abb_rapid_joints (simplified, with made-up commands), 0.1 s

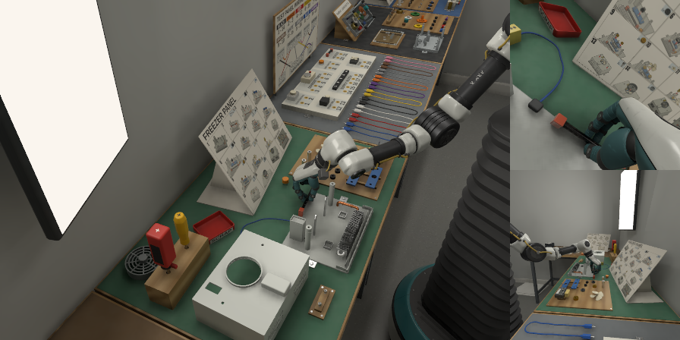R joints 29 11 64 -14 -75 55, 548 -389 18, -7 12 -99, 54 -83 -14, 6, tips 15 36 125, 24 57 126, 7 57 126, -10 40 62, -21 39 57. Torso joints 448. Base. Camera 1183 322 927, -41 -65 -64, -83 55 -3
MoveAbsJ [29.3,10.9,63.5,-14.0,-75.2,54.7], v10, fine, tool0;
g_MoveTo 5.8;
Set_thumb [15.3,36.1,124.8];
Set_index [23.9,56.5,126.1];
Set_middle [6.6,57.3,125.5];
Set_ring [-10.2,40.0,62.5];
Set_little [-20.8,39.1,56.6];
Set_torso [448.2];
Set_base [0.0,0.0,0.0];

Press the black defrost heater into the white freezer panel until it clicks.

MoveAbsJ [29.3,10.9,63.7,-13.9,-75.5,54.7], v10, fine, tool0;
g_MoveTo 0.0;
Set_thumb [16.2,44.7,122.5];
Set_index [23.0,51.9,124.5];
Set_middle [6.3,54.8,124.0];
Set_ring [-10.2,40.0,59.8];
Set_little [-20.3,40.1,54.7];
Set_base [0.0,-0.1,0.0];
